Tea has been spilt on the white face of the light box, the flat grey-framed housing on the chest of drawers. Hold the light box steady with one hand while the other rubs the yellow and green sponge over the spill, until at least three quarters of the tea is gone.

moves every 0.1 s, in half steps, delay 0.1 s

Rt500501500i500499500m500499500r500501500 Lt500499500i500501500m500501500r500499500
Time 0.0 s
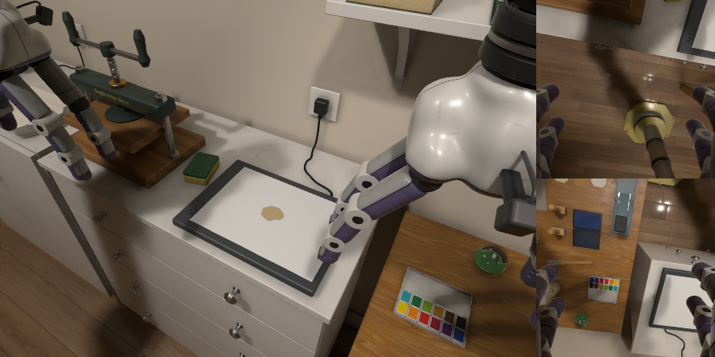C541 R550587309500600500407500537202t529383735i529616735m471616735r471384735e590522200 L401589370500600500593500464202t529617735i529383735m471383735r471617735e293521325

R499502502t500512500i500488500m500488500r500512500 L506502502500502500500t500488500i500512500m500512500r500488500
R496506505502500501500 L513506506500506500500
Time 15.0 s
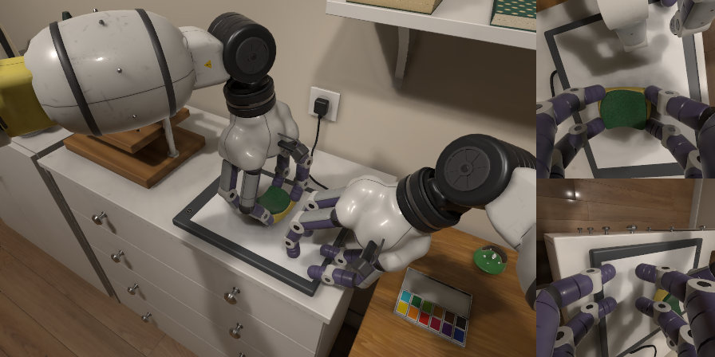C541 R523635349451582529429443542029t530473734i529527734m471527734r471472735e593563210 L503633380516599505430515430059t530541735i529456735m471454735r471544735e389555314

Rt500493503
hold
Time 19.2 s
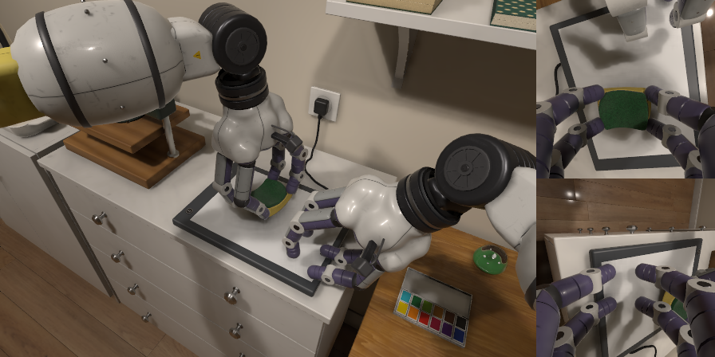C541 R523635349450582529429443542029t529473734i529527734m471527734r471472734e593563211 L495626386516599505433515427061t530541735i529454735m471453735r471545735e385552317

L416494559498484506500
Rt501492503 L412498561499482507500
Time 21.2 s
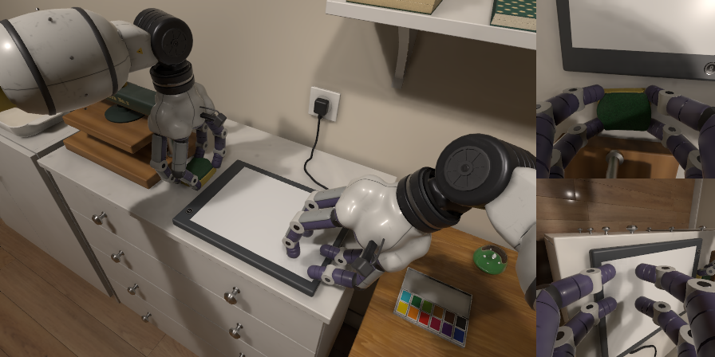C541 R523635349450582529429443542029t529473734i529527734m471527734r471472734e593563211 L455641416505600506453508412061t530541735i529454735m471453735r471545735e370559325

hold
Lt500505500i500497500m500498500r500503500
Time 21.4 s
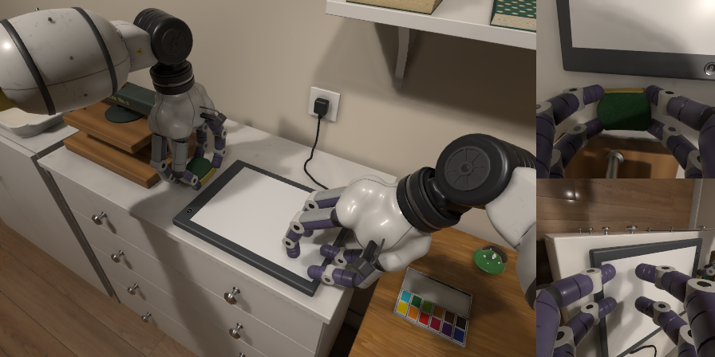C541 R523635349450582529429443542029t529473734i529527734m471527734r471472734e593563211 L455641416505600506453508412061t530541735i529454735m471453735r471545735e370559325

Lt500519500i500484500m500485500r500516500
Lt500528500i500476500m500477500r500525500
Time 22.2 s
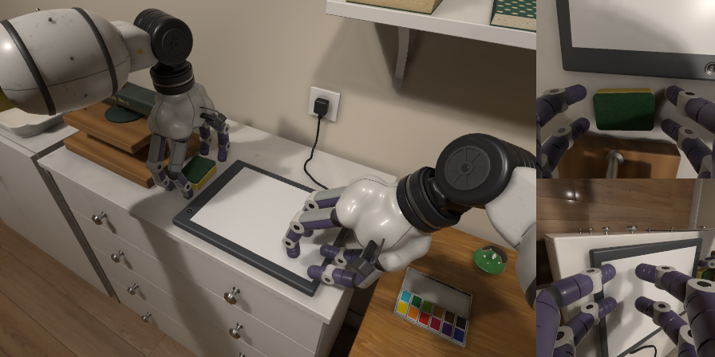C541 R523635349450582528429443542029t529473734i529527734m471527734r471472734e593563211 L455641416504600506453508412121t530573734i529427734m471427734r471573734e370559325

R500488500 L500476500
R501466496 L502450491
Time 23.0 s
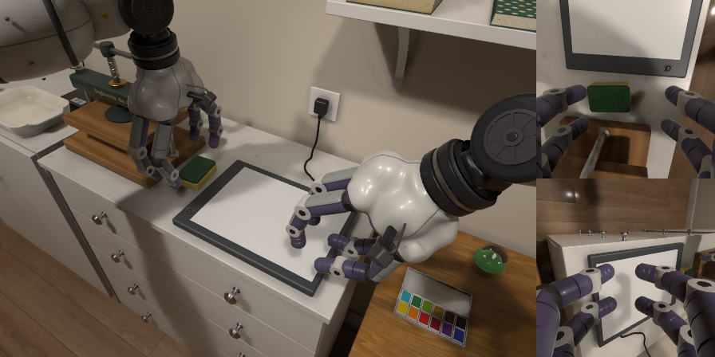C541 R524616339451582530429443542030t529472735i529528734m471528734r471472735e598555201 L451620402504599510453511412120t530573734i529427734m471427734r471573734e347546331

R504464456 L470468447
R504472469 L476476460
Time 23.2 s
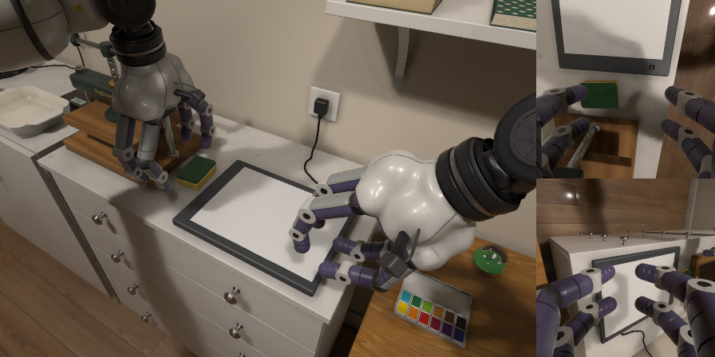C541 R525611334451582531429442541030t529472735i529528734m471528734r471472735e600552196 L448616396505599510453511412120t530573734i529427734m471427734r471573734e340542332

R501482477 L485486471
R502490489 L493494483
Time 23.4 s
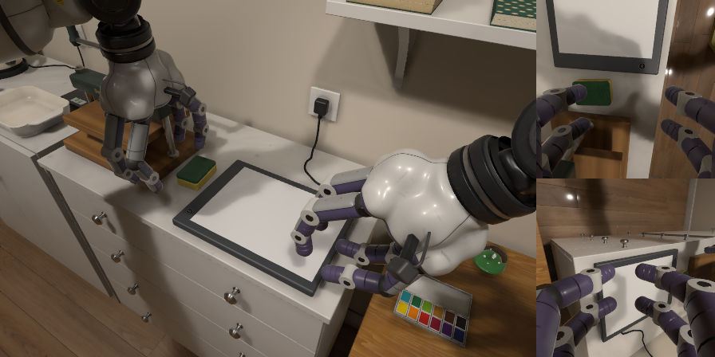C541 R525609331451582530429442541030t529472735i529528734m471528734r471472735e601552194 L446614392505599509453510412120t530573734i529427734m471427734r471573734e337541332

hold
hold
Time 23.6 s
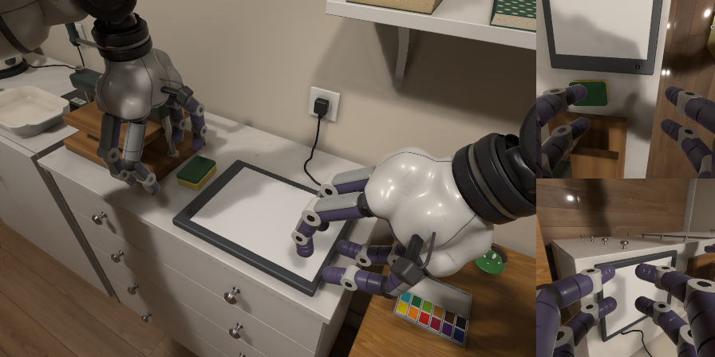C541 R525609331451582529429443541030t529472735i529528734m471528734r471472735e601552194 L445614392505600507453509412120t530573734i529427734m471427734r471573734e337541332

R500500500
hold
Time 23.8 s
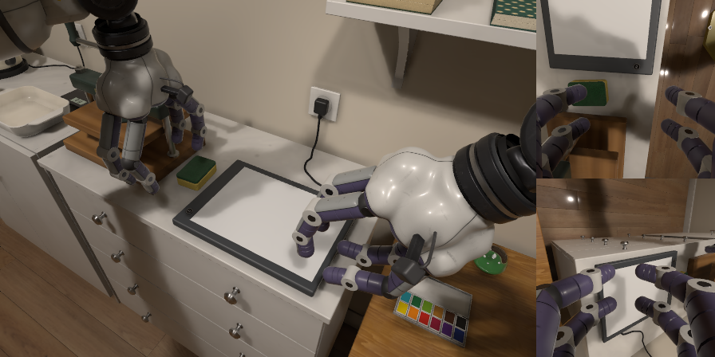C541 R525609331450582529429443541030t529472735i529528734m471528734r471472735e601552194 L445614392505600507453508412120t530573734i529427734m471427734r471573734e337541332

hold
L500500500
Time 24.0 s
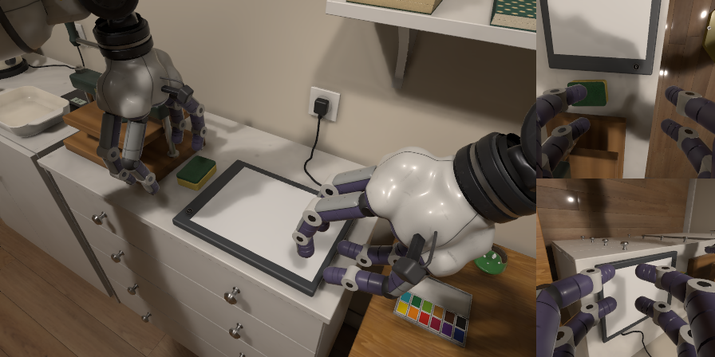C541 R525609330450582529429443541030t529472735i529528734m471528734r471472735e601552194 L445614392505600506453508412120t530573734i529427734m471427734r471573734e337541332

hold
hold
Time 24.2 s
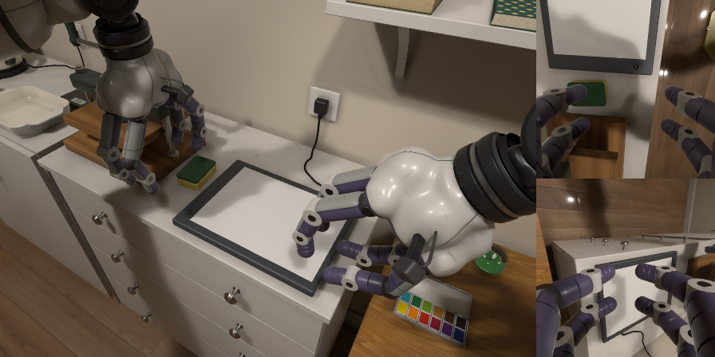C541 R525609331450582529429443541030t529472735i529528734m471528734r471472735e601552194 L445614392504600506453508412120t530573734i529427734m471427734r471573734e338541332

hold
hold
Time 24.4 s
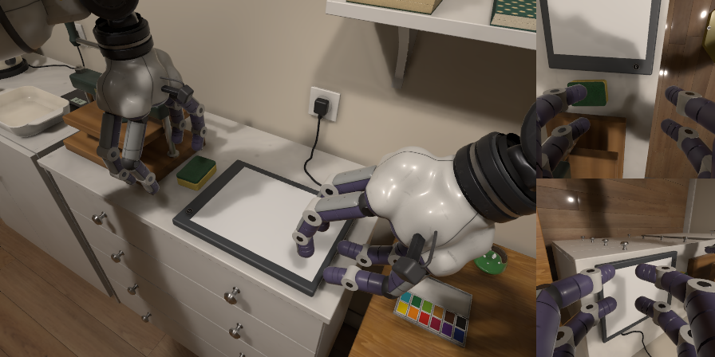C541 R525609331450582529429443541030t529472735i529528734m471528734r471472735e601552194 L445614392504600506453508412120t530573734i529427734m471427734r471573734e338541332

hold
hold
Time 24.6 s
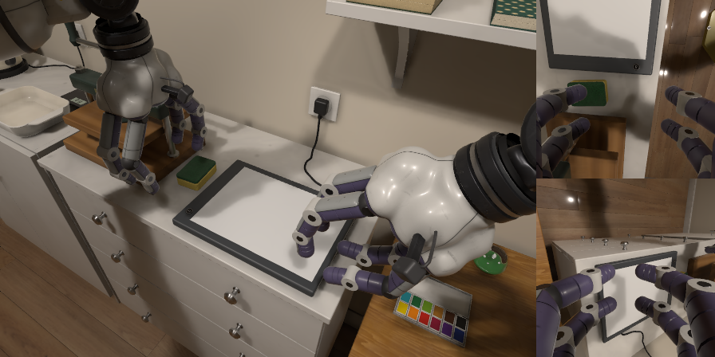C541 R525609331450582529429443541030t529472735i529528734m471528734r471472735e601552194 L445614392504600506453508412120t530573734i529427734m471427734r471573734e338541332

hold
hold
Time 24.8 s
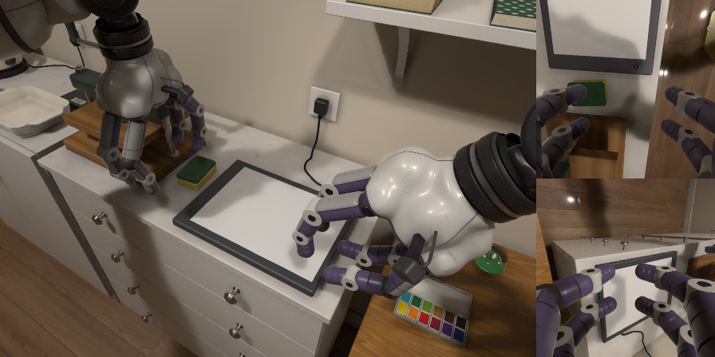C541 R525609331450582529429443541030t529472735i529528734m471528734r471472735e601552194 L445614392504600506453508412120t530573734i529427734m471427734r471573734e338541332

hold
hold
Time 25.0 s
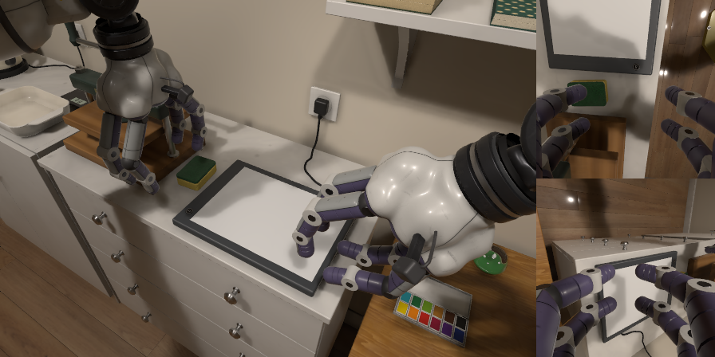C541 R525609331450582529429443541030t529472735i529528734m471528734r471472735e601552194 L445614392504600506453508412120t530573734i529427734m471427734r471573734e338541332

done
